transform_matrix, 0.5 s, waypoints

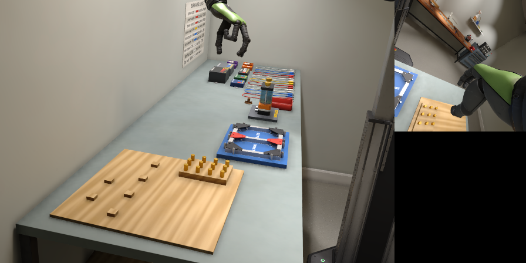R 384 -614 381, 26 0 -97, 28 96 8, 56, tips 15 13 124, 24 83 126, 6 85 125, -10 40 66. Base. Camera 1592 -343 592, -90 -26 -36, -31 95 7
matrix: -0.924 0.279 0.261 0.384 0.289 0.957 0.001 -0.614 -0.250 0.077 -0.965 0.381; gripper: 0.056; thumb: 0.015 0.013 0.124; index: 0.024 0.083 0.126; middle: 0.006 0.085 0.125; ring: -0.010 0.040 0.066
base: 0.000 0.000 0.000

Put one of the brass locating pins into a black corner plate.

matrix: -0.746 0.587 0.315 0.397 0.611 0.791 -0.029 -0.612 -0.266 0.171 -0.949 0.318; gripper: 0.018; thumb: 0.015 0.032 0.124; index: 0.024 0.065 0.126; middle: 0.006 0.061 0.125; ring: -0.010 0.040 0.065
